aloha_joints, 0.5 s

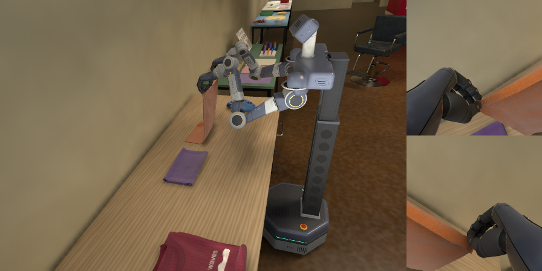R joints 24 78 -44 98 33 -101 40, 582 -134 1217, 29 0 -96, 96 0 29, 0, tips 17 45 122, 21 54 125, 4 54 125, -12 49 122, -27 52 109. L joints 13 70 -30 98 18 -106 28, 582 129 1217, 29 0 -96, -96 0 -29, 0, tips 15 -42 123, 22 -56 126, 4 -55 125, -12 -49 122, -28 -52 109. Torso joints 620. Base. Camera 114 1456 1801, 30 -79 -54, -95 -30 -9
[0.222, 1.225, -0.523, 1.708, 0.312, -1.856, 0.487, 0.00, 0.015, -0.042, 0.123, 0.022, -0.056, 0.126, 0.004, -0.055, 0.125, -0.012, -0.049, 0.122, -0.028, -0.052, 0.109, 0.424, 1.359, -0.769, 1.712, 0.568, -1.755, 0.690, 0.00, 0.017, 0.045, 0.122, 0.021, 0.054, 0.125, 0.004, 0.054, 0.125, -0.012, 0.049, 0.122, -0.027, 0.052, 0.109, 0.620, 0.000, 0.000, 0.000]

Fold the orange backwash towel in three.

[0.260, 1.036, -0.572, 1.942, 0.282, -1.964, 0.529, 0.00, 0.017, -0.056, 0.117, 0.020, -0.045, 0.121, 0.005, -0.050, 0.123, -0.012, -0.050, 0.122, -0.028, -0.052, 0.109, 0.480, 1.191, -0.830, 1.949, 0.535, -1.865, 0.760, 0.00, 0.017, 0.057, 0.117, 0.020, 0.045, 0.121, 0.004, 0.050, 0.123, -0.012, 0.049, 0.122, -0.027, 0.052, 0.109, 0.621, 0.000, 0.000, 0.000]
